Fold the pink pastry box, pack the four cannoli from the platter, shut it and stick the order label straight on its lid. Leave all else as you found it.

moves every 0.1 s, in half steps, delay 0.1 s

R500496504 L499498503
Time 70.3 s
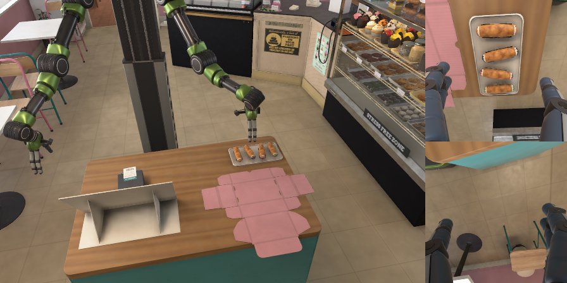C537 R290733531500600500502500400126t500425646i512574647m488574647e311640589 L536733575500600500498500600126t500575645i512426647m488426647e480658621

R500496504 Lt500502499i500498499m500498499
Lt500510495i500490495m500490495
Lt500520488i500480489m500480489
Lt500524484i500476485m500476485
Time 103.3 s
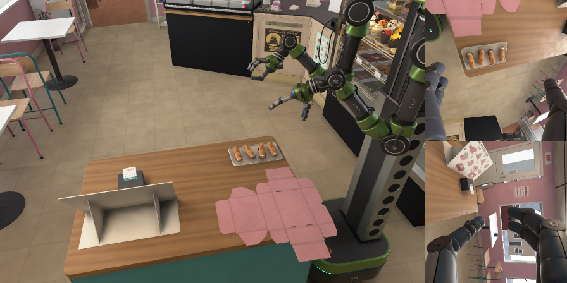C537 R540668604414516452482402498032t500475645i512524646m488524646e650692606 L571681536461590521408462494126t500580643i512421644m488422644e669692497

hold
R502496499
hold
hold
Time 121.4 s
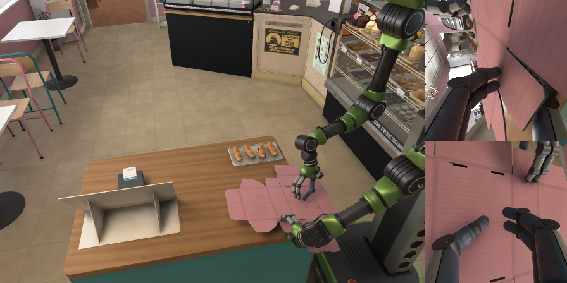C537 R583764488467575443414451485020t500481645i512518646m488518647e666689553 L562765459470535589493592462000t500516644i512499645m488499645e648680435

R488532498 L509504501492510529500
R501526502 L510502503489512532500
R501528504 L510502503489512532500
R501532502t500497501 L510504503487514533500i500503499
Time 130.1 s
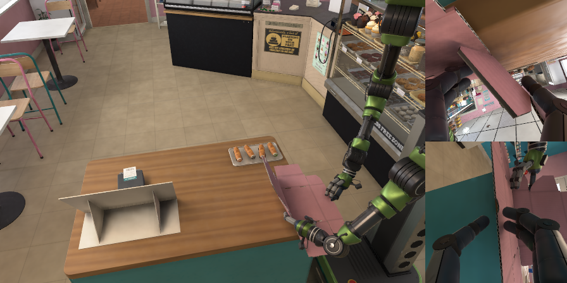C537 R621776499428523435472404497019t500481646i512518646m488518647e690684583 L575767463490550586407464510072t500546646i512461646m488455647e650681433

R481460495504500455500 Li500455491
R487454494504498445500 L514522503493502505500i500454491
R484454493504498440500
R477454492504498438500t500501499 L514522503i500454490
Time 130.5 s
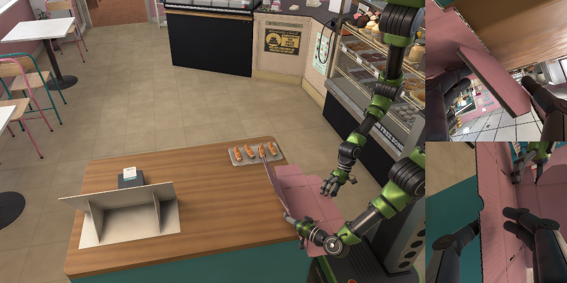C537 R617773499432537437456410496020t500481646i512518646m488518647e697683579 L574767463490550586407464509072t500546646i512460646m488455647e650681433

R469456493506498438500 Li500453490
R463458493506500438500t500506498
R457464493506500438500t500508497 Li500453490
R452470493507500437500t500510497
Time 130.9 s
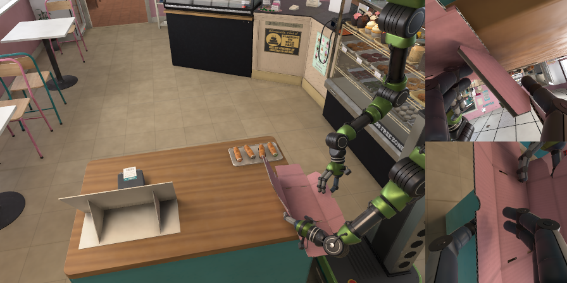C537 R614765498454563438423436493026t500475647i512518646m488518647e696685569 L574767463489550586407464509072t500546646i512459645m488455647e650681433

R448478493507500437500t500510497 Li500453489
R444484494508500439500t500510497
R438490494506500444500t500510497 Li500453489
R428498492506500455500t500510497 Lt500501500
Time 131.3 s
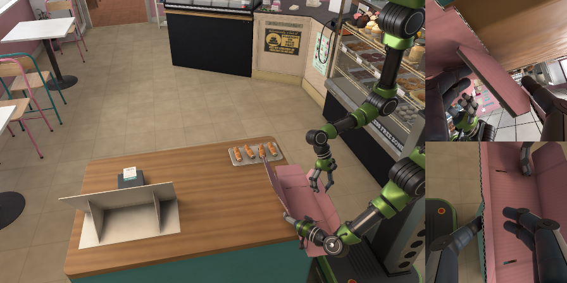C537 R607761497480577440406468491023t500478646i512518646m488518647e678689558 L574767463489550586407464509073t500546646i512459645m488455647e650681433

R432502492505500468500 Li500453490
R453502495t500509497
R487490499503500497500t500508498
R520468501502500510500
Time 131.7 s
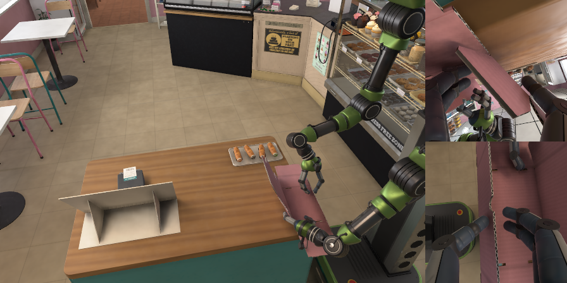C537 R598761496497581441401489490020t500481645i512518646m488518647e659689552 L574767463489550586407464509073t500547646i512458645m488455647e650681433

R542450503501502519500 Li500454490
R553444503501502523500t500503499
R539448517497492529500t500501500
R503456546493474537500t500499500
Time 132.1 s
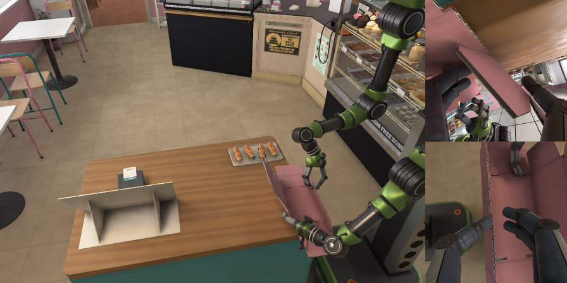C537 R602754497491580441402482491014t500487644i512518646m488518647e669689555 L574767463489550586407465509073t500547646i512459645m488455647e650681433

R465464576490458545500t500495501
R441474596489450549500t500494502
R432488604490446551500
R425502609490446551500
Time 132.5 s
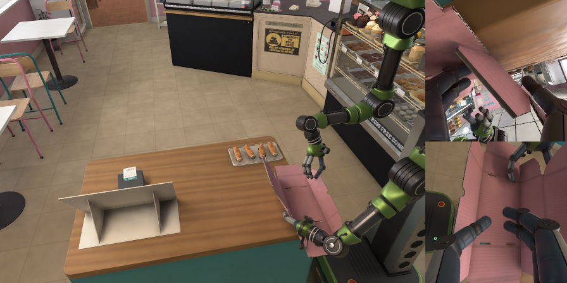C537 R599747507484573434413457474018t500483645i512518646m488518647e676689557 L574767463489550586407464509073t500547646i512458645m488455647e650681433

R420516609491444553500t500499500 Li500454491
R414528605491444553500
R411538595491446553500
R406546582491446553500 Lt500500499i500455491
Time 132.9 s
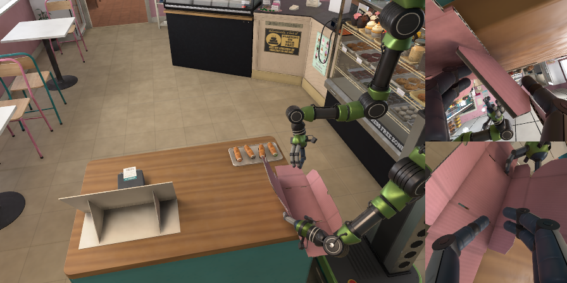C537 R585748526486563423443432454020t500481645i512518646m488518647e668689556 L574767463489550586407464509073t500547646i512459645m488455647e650681433

R403554564493446552500
R401562543492448550500
R400568518493458543500
R400572492498474527500 Lt500500501
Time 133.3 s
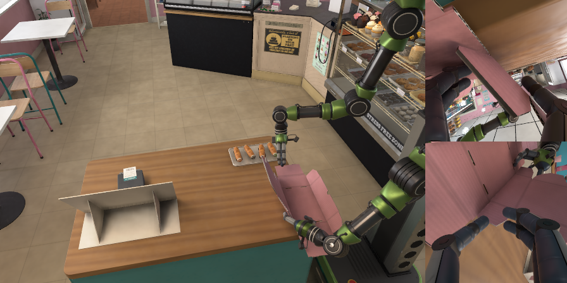C537 R569756538495554416483416448020t500481645i512518646m488518647e650687559 L574767463489550586407465509073t500546645i512459645m488455647e650681433

R418562477
R450538477
R480516487
hold
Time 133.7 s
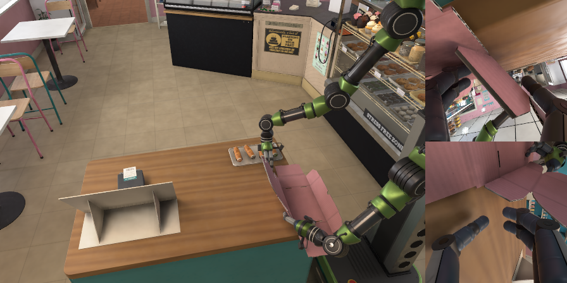C537 R556766536499551414499414449020t500481645i512518646m488518647e629679562 L574767463490550586407465509073t500547646i512458645m488455647e651681433

hold
Li500456492
hold
hold
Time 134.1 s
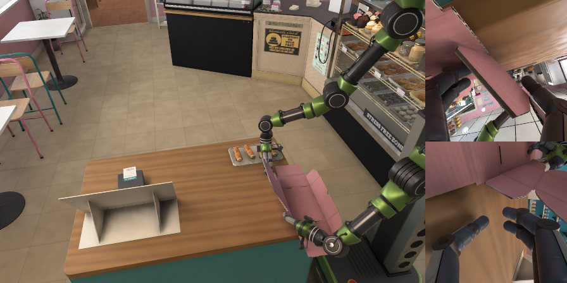C537 R554767535498552415499415448020t500481645i512518646m488518647e629679562 L574767463489550586407465509073t500546646i512458645m488455647e651681433

R498500494
Li500457492
hold
hold
R504506473 L516516502
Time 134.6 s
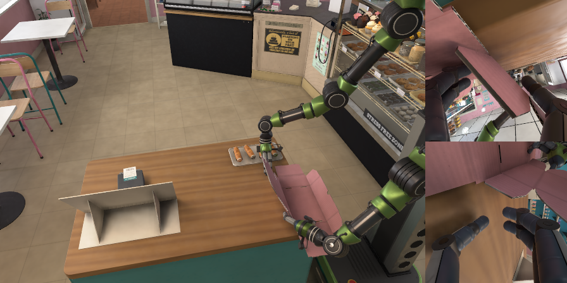C537 R554767535498552415499415448020t500481645i512518646m488518647e628679562 L574767463489550586407465509073t500546646i512458645m488455647e651681433

R511512451 L516512502
R529512448 L516510502t500501499
R547502466500496500500 Li500458492
R565492491500492500500
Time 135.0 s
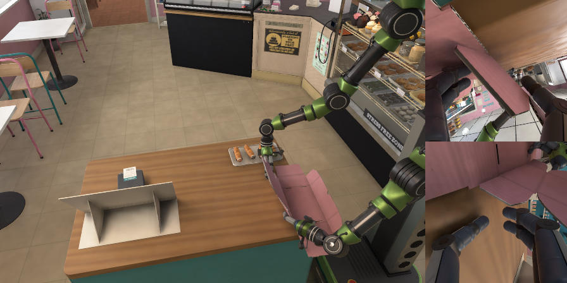C537 R555769529498553415499415447020t500481645i512518646m488518647e630680560 L574767463489550586407464509073t500546646i512457645m488455647e653682434

R572482504498488501500
R571478494498486501500 Li500463493
R563476475498486501500 Li500466494
R552478452500488500500i500501501 Lt500500501i500468495
